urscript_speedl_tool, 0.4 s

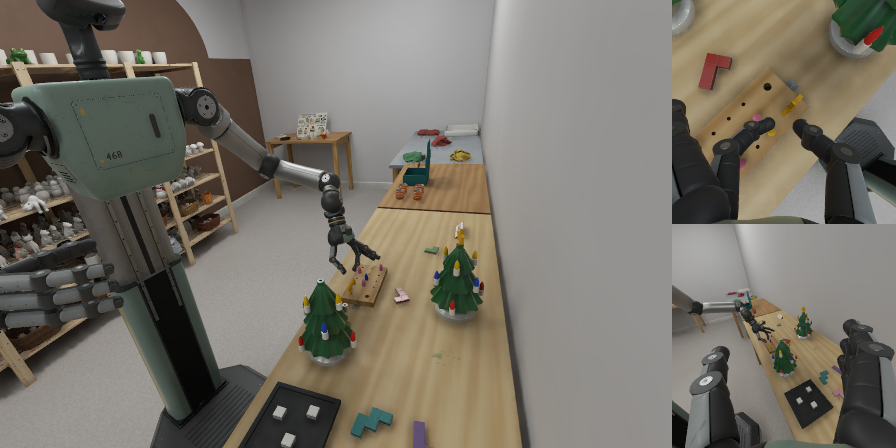R -339 195 352, 72 11 69, 69 3 -73, 126, tips 0 -75 145, 23 74 147, 0 74 147, -23 74 147. L -10 589 904, 17 84 -51, -95 -1 -33, 20, tips 0 20 145, 23 -102 129, 0 -18 147, -23 -103 129. Base. Camera 688, -4 42 91, 100 9 0

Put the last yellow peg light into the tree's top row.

speedl(in_tool([0.000, 0.000, 0.001, 0.00, 0.00, 0.00]), a=5) # right
rq_move(0) # right
set_thumb([0.000, 0.000, 0.000]) # right
set_index([0.000, 0.000, 0.000]) # right
set_middle([0.000, 0.000, 0.000]) # right
set_ring([0.000, 0.000, 0.000]) # right
speedl(in_tool([-0.054, -0.038, 0.025, 0.04, 0.00, -0.06]), a=5) # left
rq_move(214) # left
set_thumb([0.000, 0.000, 0.000]) # left
set_index([0.000, 0.000, 0.000]) # left
set_middle([0.000, 0.000, 0.000]) # left
set_ring([0.000, 0.000, 0.000]) # left
set_base([0.000, 0.000, 0.000])
